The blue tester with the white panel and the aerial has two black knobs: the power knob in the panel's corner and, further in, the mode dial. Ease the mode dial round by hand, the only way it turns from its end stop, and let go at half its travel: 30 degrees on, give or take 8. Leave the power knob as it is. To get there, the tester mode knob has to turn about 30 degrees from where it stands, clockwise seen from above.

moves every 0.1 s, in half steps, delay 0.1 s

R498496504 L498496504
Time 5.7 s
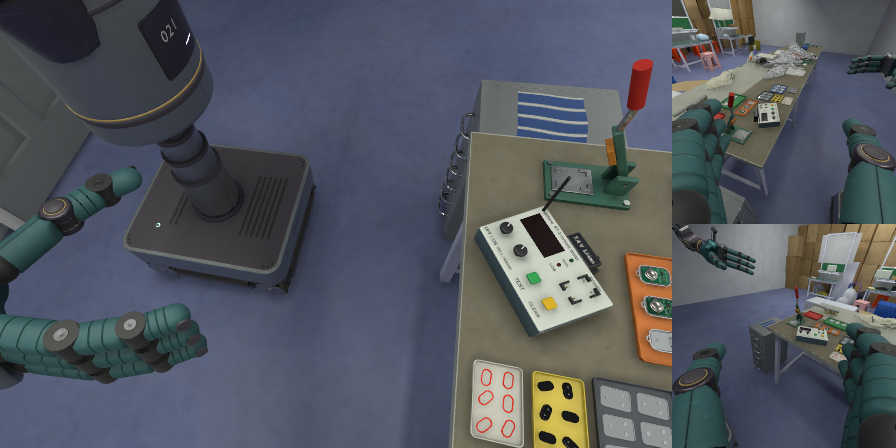C562 R442594294585520549551494414201t500381732i537616735m500616735r463616735e362473291 L542574432514529405401497485202t500620732i537383734m500383734r463383734e468457529

Ri500504499r500504499
Ri500517493r500517493
Ri500527487r500527487
Ri500531483r500531483
Ri500522486r500522486
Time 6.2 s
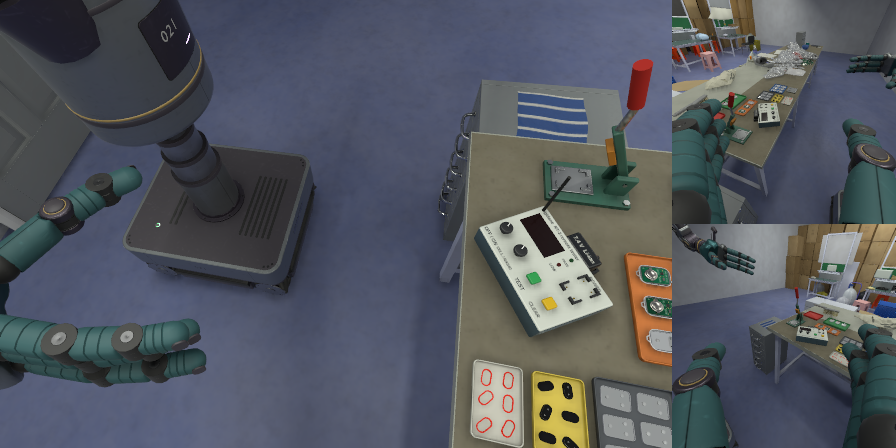C562 R442594294585520549551494414201t500381732i537638725m500616735r463638725e362473291 L542574432514529405401497485202t500620732i537383734m500383734r463383734e468456529

Ri500520485r500520485
Ri500513489r500513489
hold
Rt500501500
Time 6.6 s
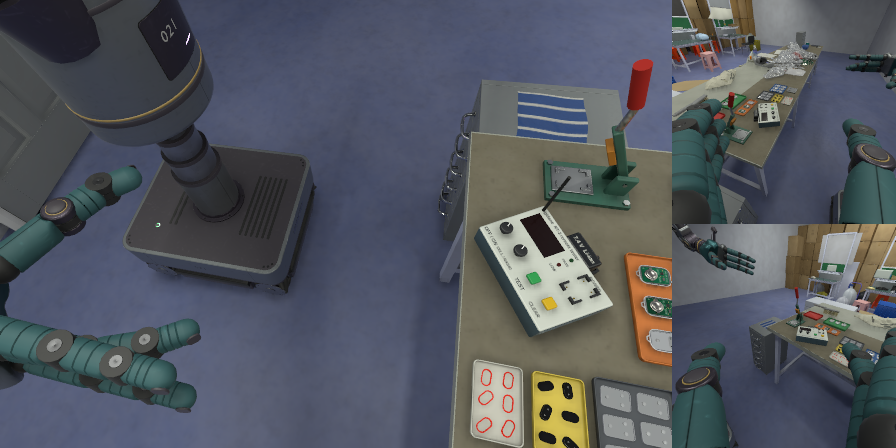C562 R442594294585520549551494414201t500380732i537662709m500616735r463662709e362473291 L542574432514529405401497485202t500620732i537383734m500383734r463383734e468456529

R505498504t500506500m500494500
R515500507499502502500t500511500m500489500
R536504512499506506500t500511500m500489500
R555508519500510509500t500509499m500489499
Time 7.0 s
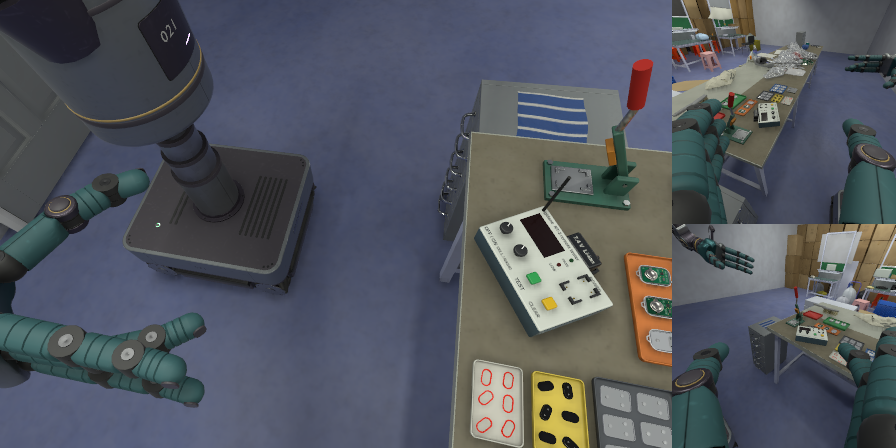C562 R444595294585520548550494414189t500389732i537659711m500607735r463659711e363473292 L542574432514529405401497485202t500620732i537383734m500383734r463383734e468457529

R575514524501514512500t500507499m500489499 L498498504
R588518525501518516500t500506500m500489500
R597520528501518518500t500507500m500488500
R603520530500518520500t500508500m500487500
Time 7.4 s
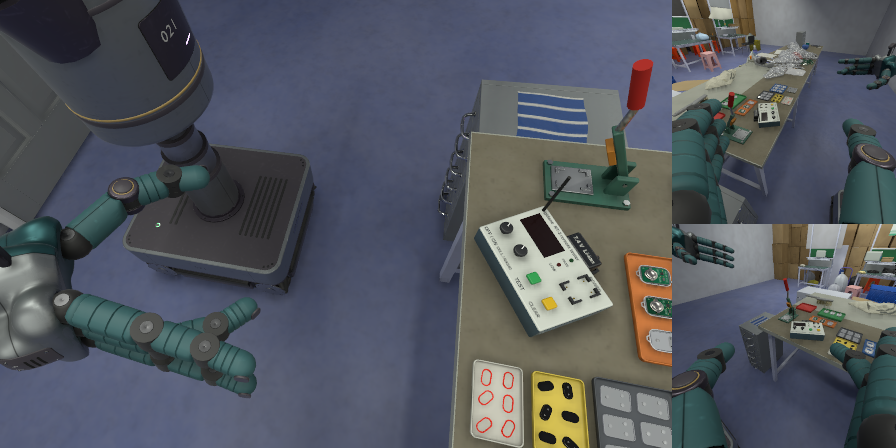C562 R462599299587527540542501409166t500398732i537659711m500593734r463659711e369470294 L542574432514529405401497485202t500620732i537383734m500383734r463383734e468457529

R603522530500520520500t500508500m500488500
R603522530498520519500t500508500m500488500
R603522530498520519500t500508500m500487500
R604524528500520520500t500509500m500488500
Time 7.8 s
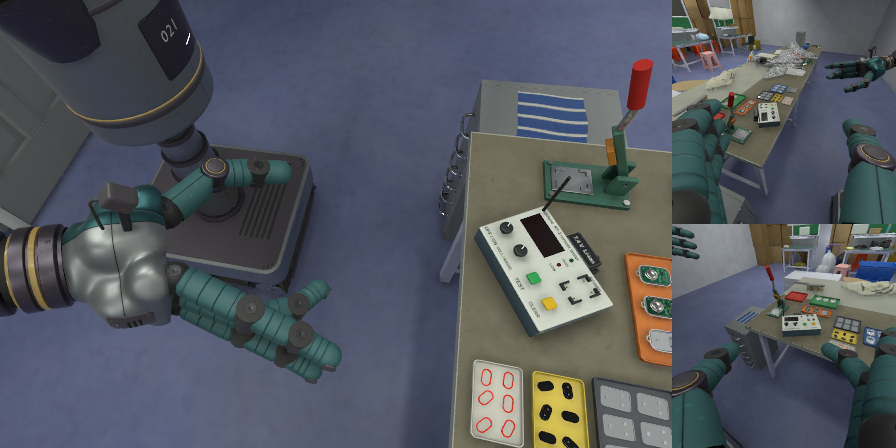C562 R485605304588538530529506405141t500407732i537659711m500577734r463659711e379466297 L542574432514529405401497485202t500620732i537383734m500383734r463383734e468456529

R604524528500520520500t500510499m500488500
R603526530498520519500t500510499m500488500
R603528530497522521500t500510500m500488500
R604528528497522521500t500511500m500488500
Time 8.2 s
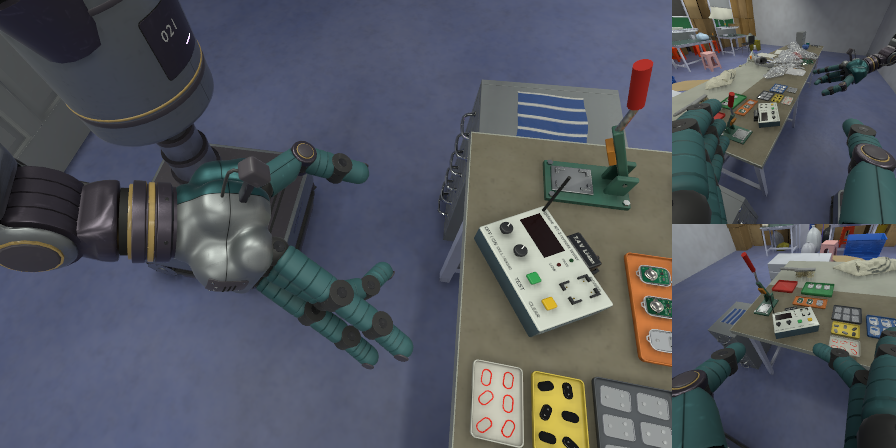C562 R507613310585549519515511402115t500419731i537659711m500562734r463659711e391466300 L542574432514529405401497485202t500620732i537383734m500383734r463383734e468456529

R602530527500522520500t500511500m500488500
R602532527500520520500t500510500m500488500
R602532527498520519500t500511500m500488500
R601534525498520519500t500512500m500488500
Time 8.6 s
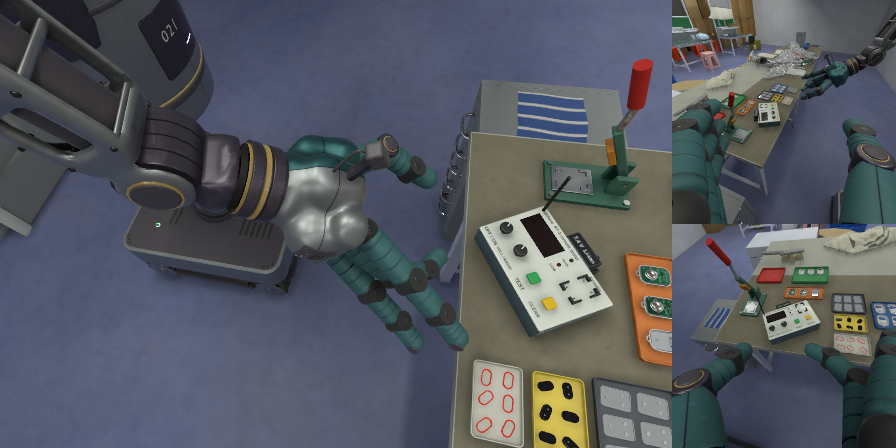C562 R530621315580560509500514401088t500431732i537659711m500547735r463659711e408468306 L542574432514529405401497485202t500620732i537383734m500383734r463383734e468456529

R597538523498522519500t500512500m500488500e619516575
R594540521497520516500t500512500m500488500e619520582
R586542518497520516500t500512500m500495500e621520596 L497496501
R577540514498518514500t500512500m500495500e619520610
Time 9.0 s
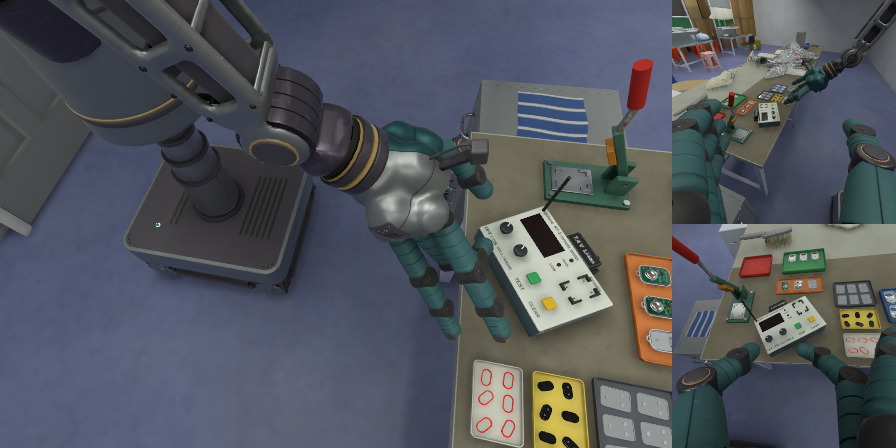C562 R550631319572569500486514402059t500445732i537659711m500532735r463659711e429472318 L542574432514529405401497484202t500620732i537383734m500383734r463383734e468456529

R565538512497516512500t500512500e609522612
R551536508495514511500t500512500e594526606
R538530504494512508500t500512500e578524593
R526526501495510506500t500507500e563526578
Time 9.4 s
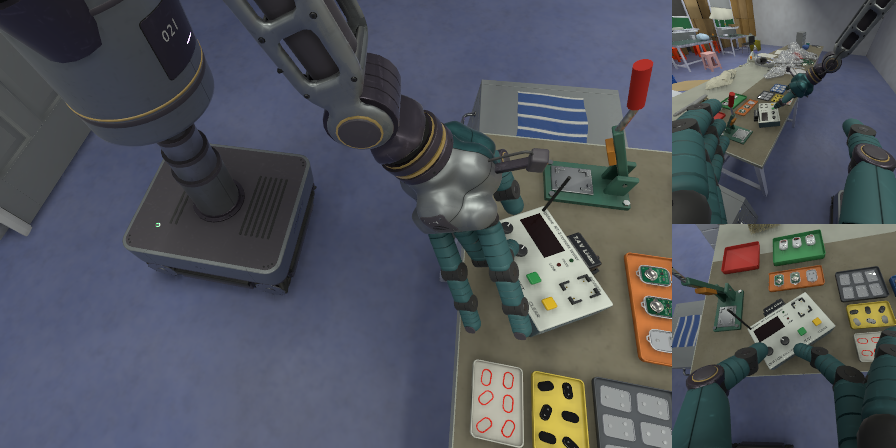C562 R563641321565576494476513404041t500459732i537659711m500529734r463659711e448477335 L542574432514529405401497485202t500620732i537383734m500383734r463383734e468456529

R514520498496508505500t500503499i500503497m500492498r500503497e547522559
R507514499t500502500i500505495m500500501r500505495e534518545
R503504499497504501500t500502500m500499500e526514534
R501500498t500508498i500503498m500491497r500503498e519510526
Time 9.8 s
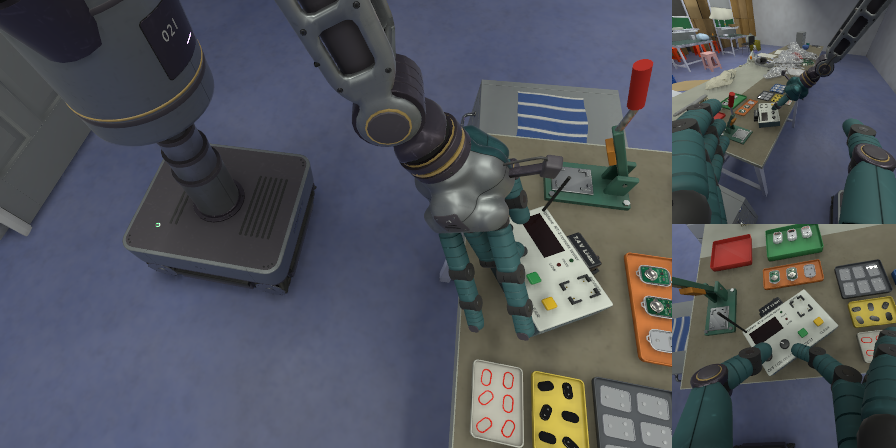C562 R566645321562578491471511405033t500464731i537658712m500526734r463658712e456481344 L542574432514529405401497485202t500620732i537383734m500383734r463383734e468456529

Rt500502500i500506494m500502500r500506494e513508519
R498498499t500502501i500506494r500506494
Ri500504496r500504496
L497496501
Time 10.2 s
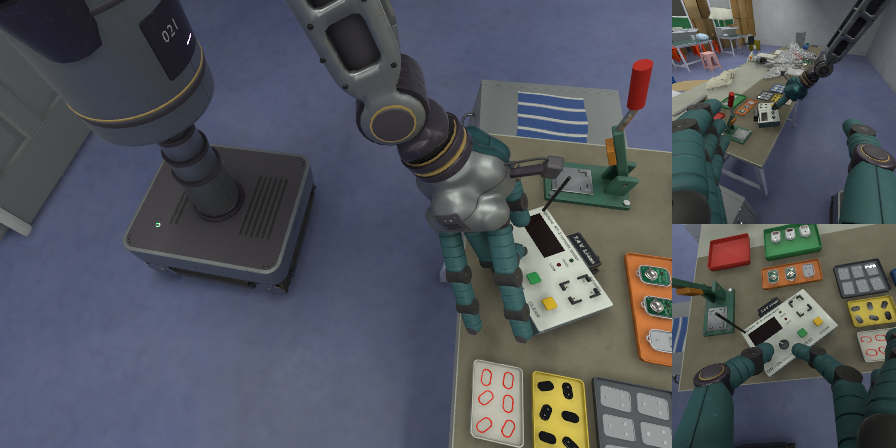C562 R567646321562578490471511405031t500468732i537663707m500527734r463663707e458481348 L542574432514529405401497485202t500620732i537383734m500383734r463383734e468456529

hold
hold
R497494501
R496492500
hold
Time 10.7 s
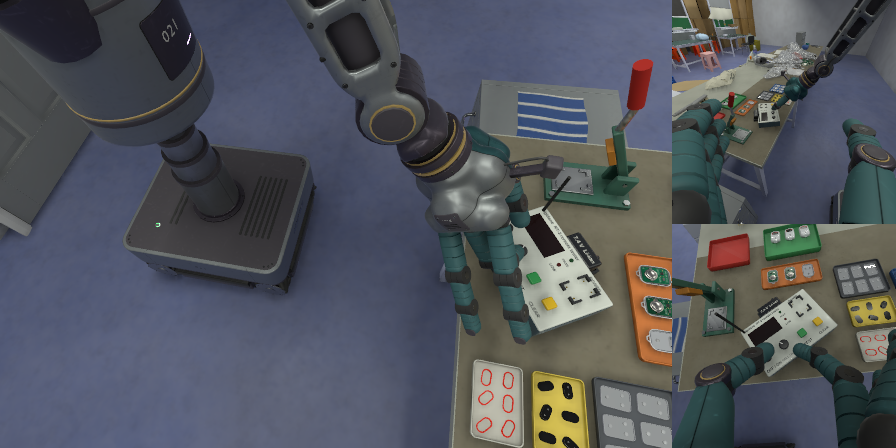C562 R567645321562578489470511405031t500468732i537664706m500528734r463664706e458481348 L542574432514529405401497485202t500620732i537383734m500383734r463383734e468456529

hold
hold
hold
R504512500e514524504
R511526501e524538511
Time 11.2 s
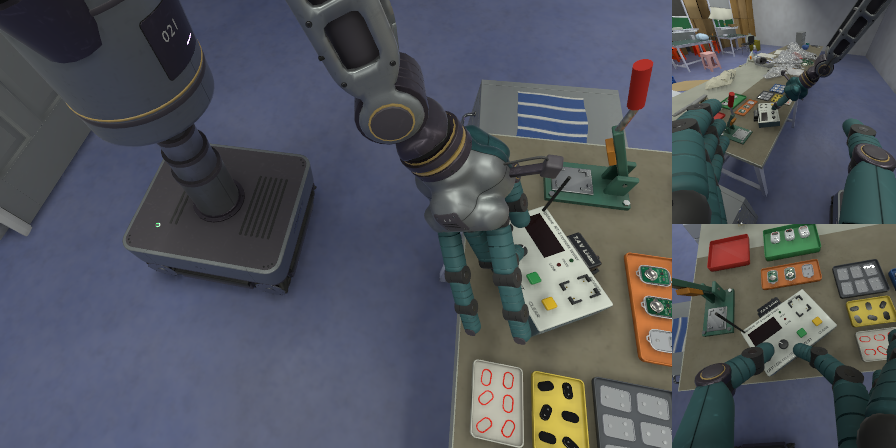C562 R567645321562578489470511405031t500468732i537664706m500528734r463664706e458481348 L542574432514529405401497485202t500620732i537383734m500383734r463383734e468456529

R515538500e528546515
R518540499e530552516
R516538499e525550512
R512532497e519544507
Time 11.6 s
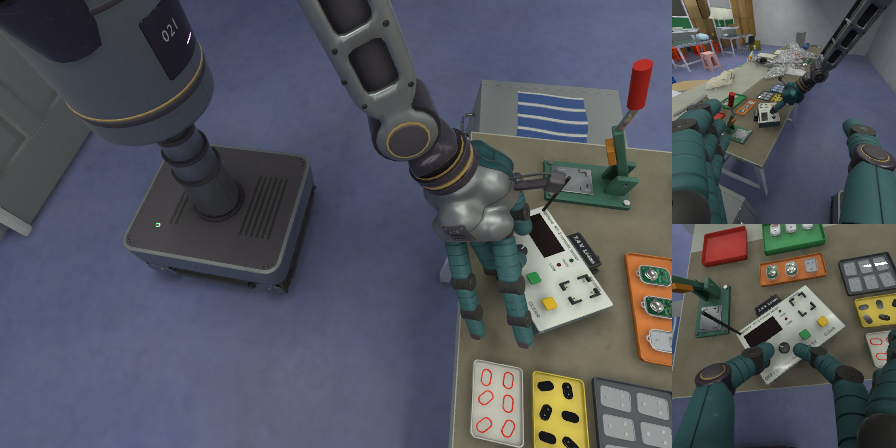C562 R571654321562578490471511405031t500468732i537664706m500528734r463664706e463488350 L542574432514529405401497485202t500620732i537383734m500383734r463383734e468456529

R508520497501500498500e514536504
R504514500e510528502
Re506518501
L498496499
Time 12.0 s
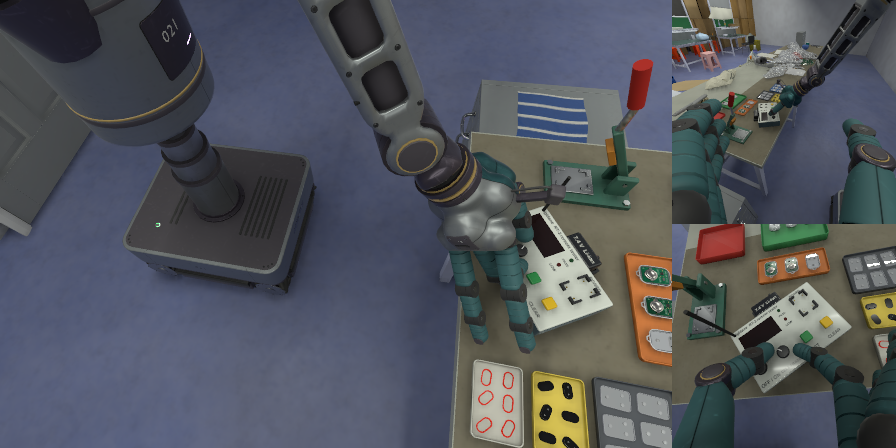C562 R573659320562578490471512405031t500468732i537664706m500528734r463664706e465495350 L542574432514529405401497485202t500620732i537383734m500383734r463383734e468456529

hold
Rt500503500m500498501
Rt500509500m500492501
Rt500513500m500488500
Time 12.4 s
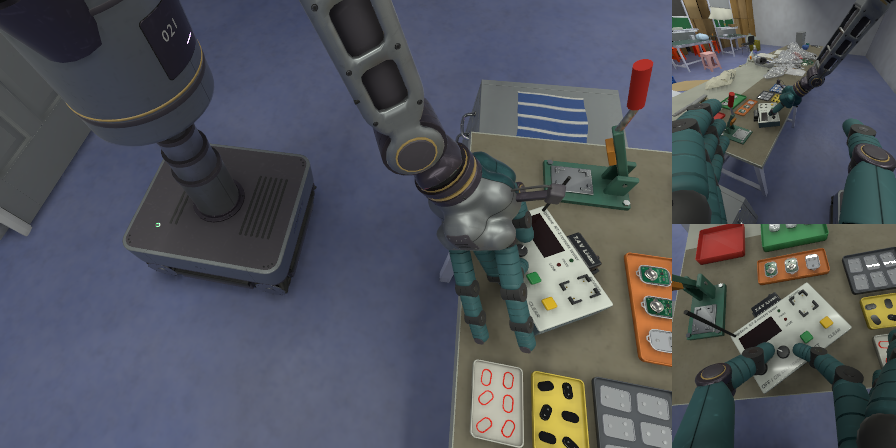C562 R573659320562578490471511405029t500470732i537664706m500527735r463664706e465495351 L542574432514529405401497485202t500620732i537383734m500383734r463383734e468456529

Rt500504499i500499501m500495498r500499501
Rt500506497i500493507m500491496r500493507
Rt500509496i500490508m500485494r500490508
Rt500507497i500490508m500489496r500490508
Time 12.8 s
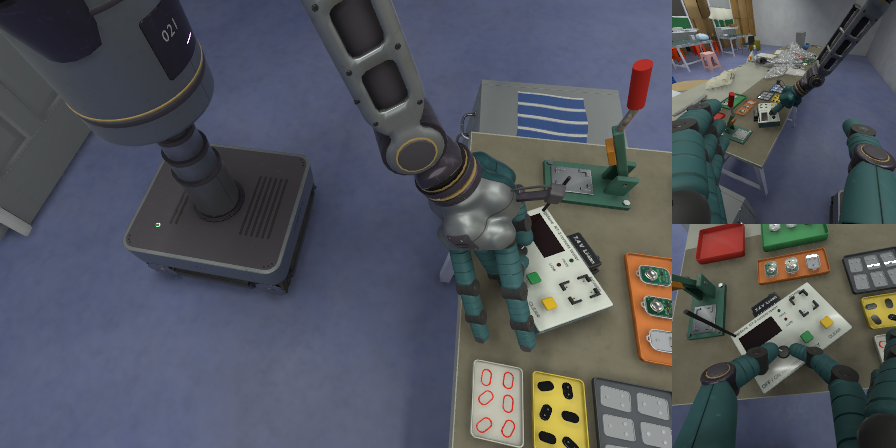C562 R573659321562578490471511405016t500476732i537660710m500521734r463661710e465495351 L542574432514529405401497485202t500620732i537383734m500383734r463383734e468456529

Rt500504499i500490508m500494498r500490508
Ri500490507r500490507
R497498501500504500500i500489507r500489507
R498498504500508500500i500489507r500489507
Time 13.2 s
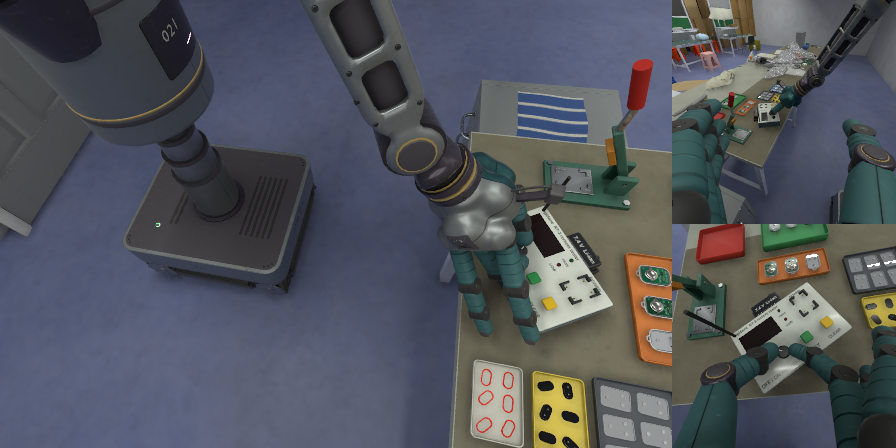C562 R573659321562578490470511405016t500476732i537646721m500520734r463646720e465495351 L542574432514529405401497485202t500620732i537383734m500383734r463383734e468456529

R498498504500516500500t500505498i500489506m500493497r500489506e531510572
R498498504499522502500t500506498i500489506m500490497r500489506
R499498506497526501500t500507497i500490505m500489496r500490505e540518613
R497498505497528501500t500508497i500491504m500487495r500491504 L497496501
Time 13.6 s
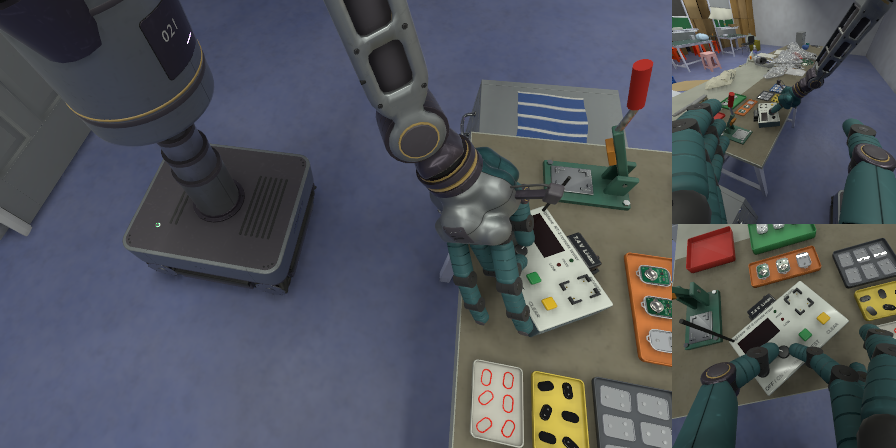C562 R573659321560578484459513410015t500477732i537633728m500521734r463633728e469495361 L542574432514529405401497485202t500620732i537383734m500383734r463383734e468456529

R497498505497528501500t500509497i500493503m500486495r500493503e534528622
R498498504496528500500t500510496m500484494
R500498504496530500500
R500498504497530501500
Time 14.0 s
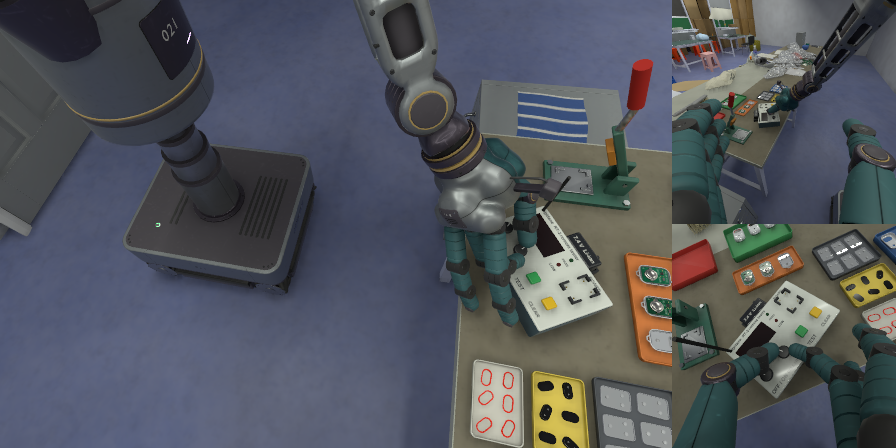C562 R573659321556578472442513419015t500477731i537625732m500520734r463625732e475497382 L542574432514529405401497485202t500620732i537383734m500383734r463383734e468456529

R500496504497526501500
R500496504496522500500
R500496504496518500500
R498496504496512500500
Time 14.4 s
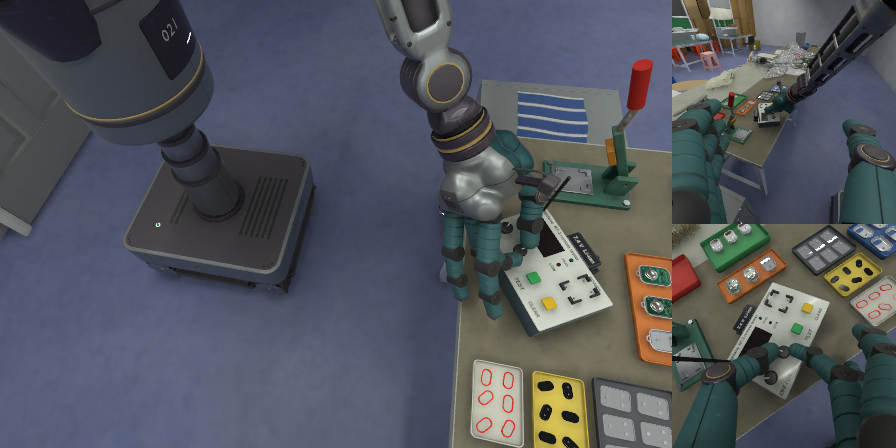C562 R573659321549578463429512431014t500477731i537625732m500520734r463625732e477502398 L542574432514529405401497485202t500620732i537383734m500383734r463383734e468456529

R499496502498506499500
hold
hold
Rt500506498m500490497
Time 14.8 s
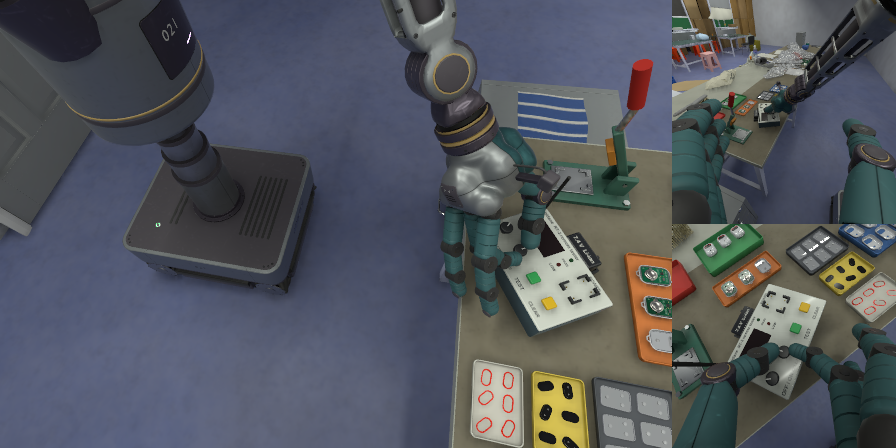C562 R573659321548578460426511434014t500477731i537625732m500520734r463625732e478505403 L542574433514529405401497485202t500620732i537383734m500383734r463383734e468456529

Rt500502499m500497499
Rt500499500m500501500
Rt500498500
Rt500498500m500501499
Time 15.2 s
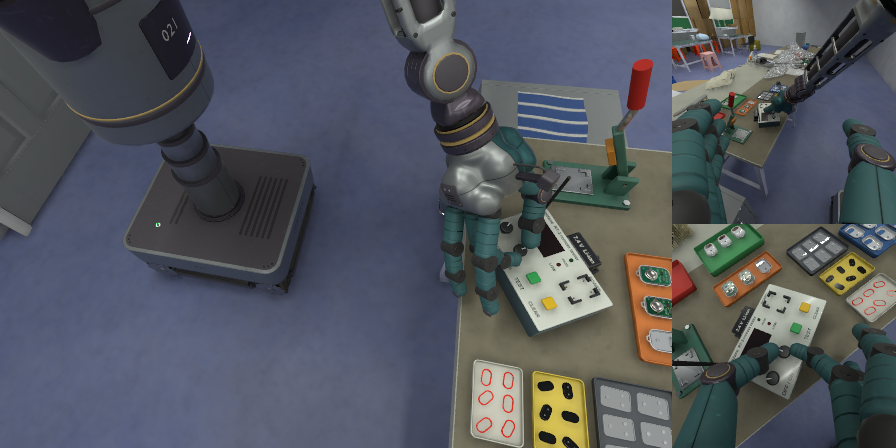C562 R573659322548578460426511434018t500476731i537625732m500523735r463625732e478505404 L542574433514529405401497485202t500620732i537383734m500383734r463383734e468456529

R498498499t500497500m500501499
Rt500497500m500502500
hold
R496496500
R493488501
R489480504m500501500
R478466510t500499500i500515493r500515493e494482522
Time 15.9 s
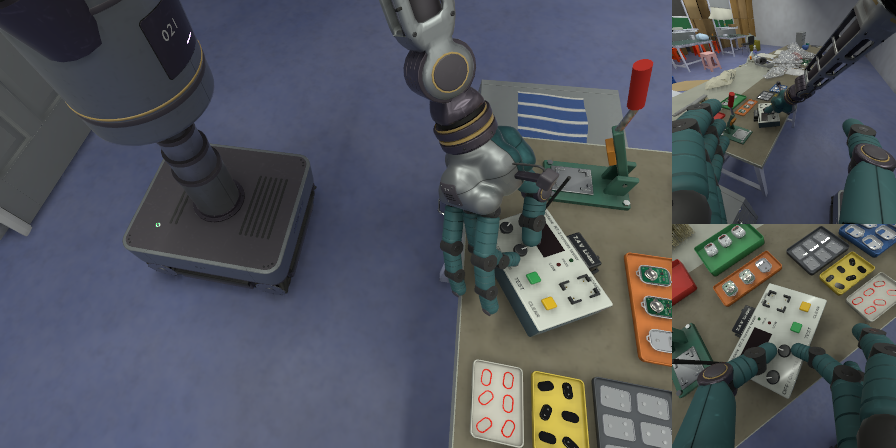C562 R573659322548578460426511434023t500473731i537625732m500525734r463625732e477504405 L542574432514529405401497485202t500620732i537383734m500383734r463383734e468456529

R466456515t500497500i500522488m500503500r500522488e490472535
R455448521t500491500i500522487m500509500r500522487e484460543
R447444519t500486500i500521485m500514500r500521485e482460549 L497496501
R440446521t500483500i500517487m500517500r500517487e479462554
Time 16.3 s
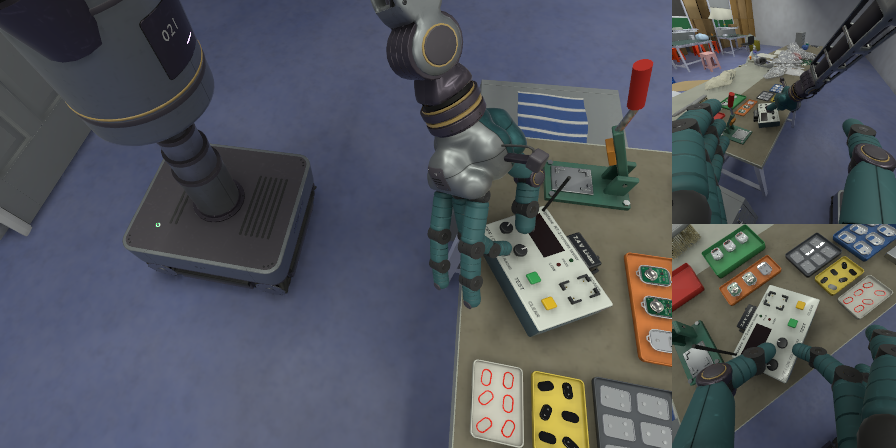C562 R566650325549578460426512433030t500470731i537645721m500528734r463645721e475497413 L542574432513529405401497485202t500620732i537383734m500383734r463383734e468456529

R436448519t500485500i500512490m500515500r500512490e478468558
R436452519i500507495m500509500r500507495e477474560
R440460516e478478552
R453470511i500501499r500501499e485484533
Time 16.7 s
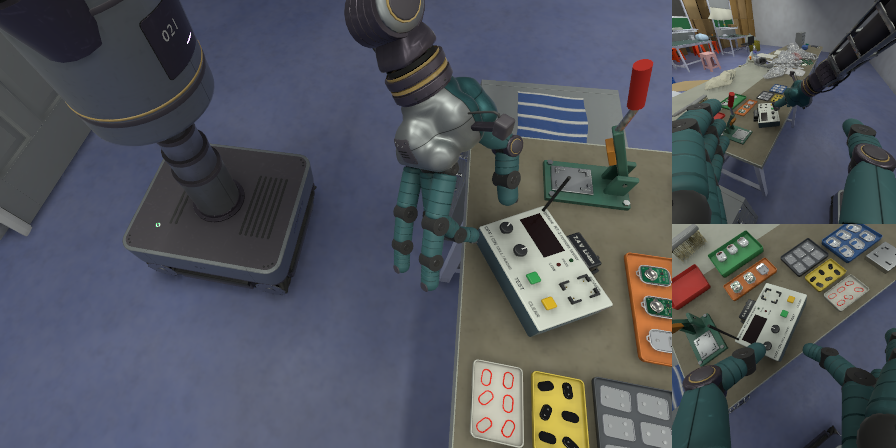C562 R553639330549578460427512433066t500452732i537663708m500547734r463663708e469489427 L542574433513529405401497485202t500620732i537383734m500383734r463383734e468456529

R466480506t500499500e490484513
R482490501
hold
hold
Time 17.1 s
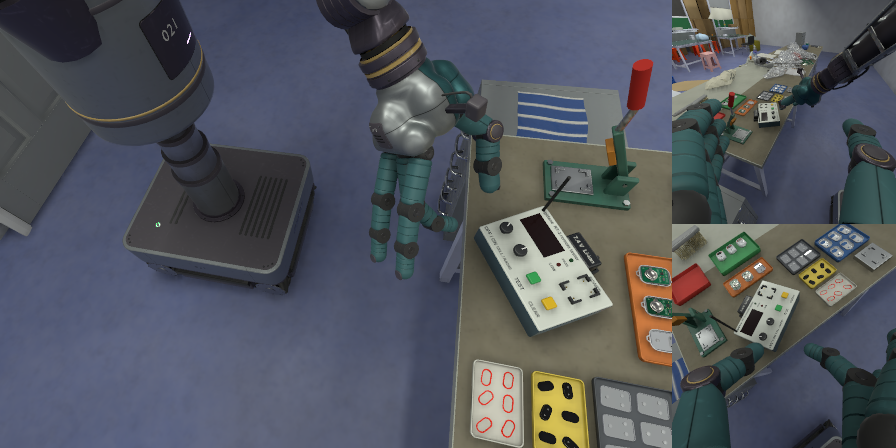C562 R546635332549578460426512433069t500450732i537663707m500548734r463663707e466486433 L542574433514529405401497485202t500620732i537383734m500383734r463383734e468456529

hold
hold
R496496498
hold
hold
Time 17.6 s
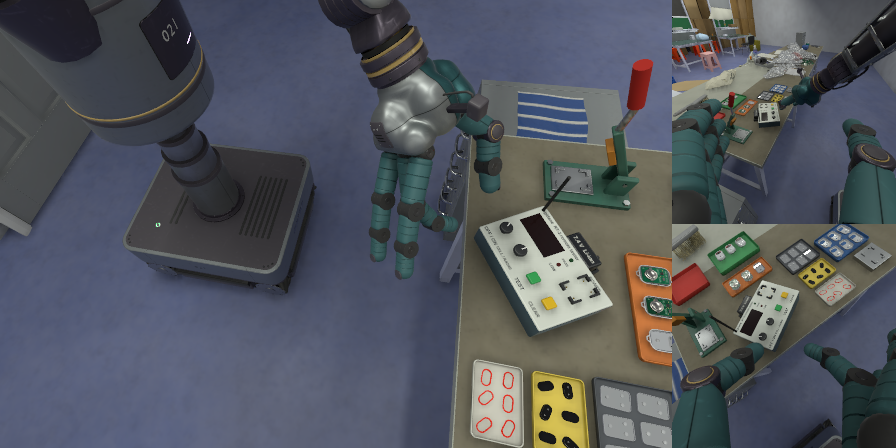C562 R546635332548578460426511434069t500450732i537664707m500548734r463664707e466485433 L542574433514529405401497485202t500620732i537383734m500383734r463383734e468456529

R497498497
hold
R496496498
hold
hold
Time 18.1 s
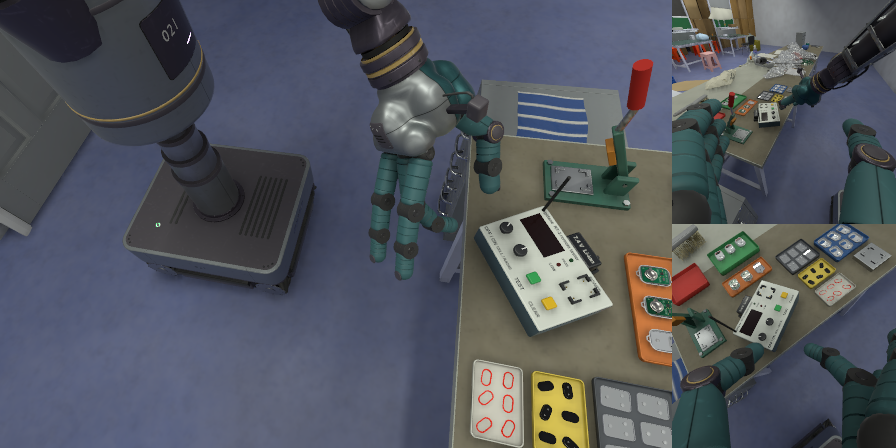C562 R546635332548578460426511434069t500450732i537664707m500548734r463664707e466485432 L542574433514529405401497485202t500620732i537383734m500383734r463383734e468456529

hold
hold
hold
hold
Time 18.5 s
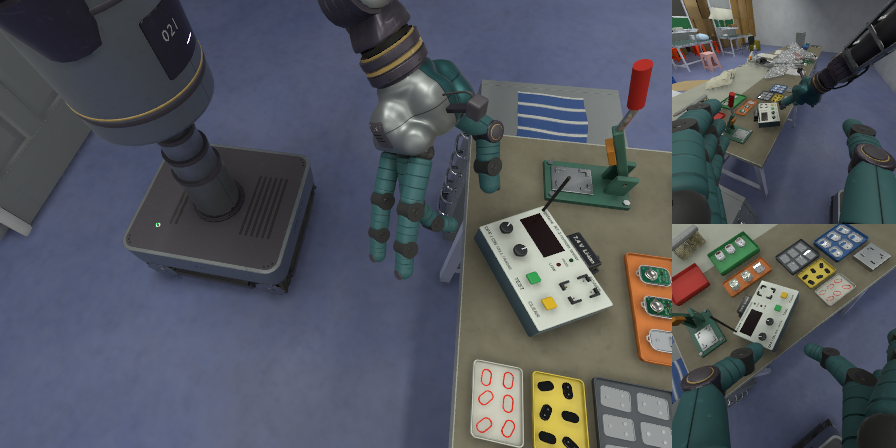C562 R546635332548578460426511434069t500450732i537664707m500548734r463664707e466485432 L542574433514529405401497485202t500620732i537383734m500383734r463383734e468456529

hold
hold
hold
hold
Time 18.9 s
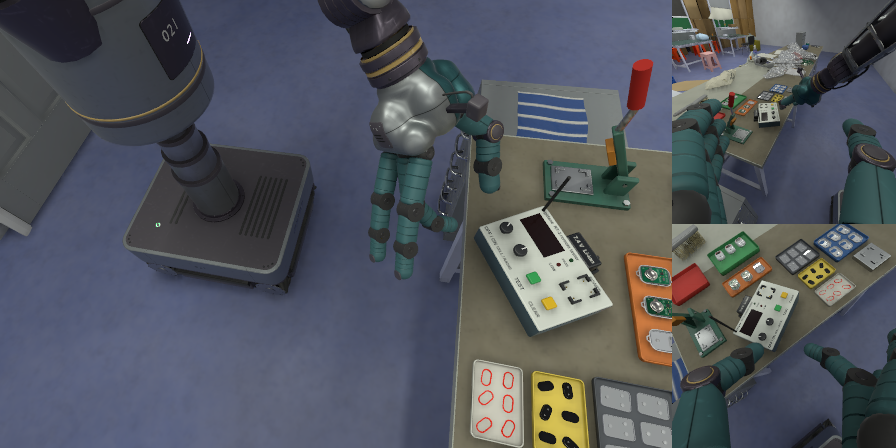C562 R546635332548578460426511434069t500450732i537664707m500548734r463664707e466485432 L542574433514529405401497485202t500620732i537383734m500383734r463383734e468456529

done
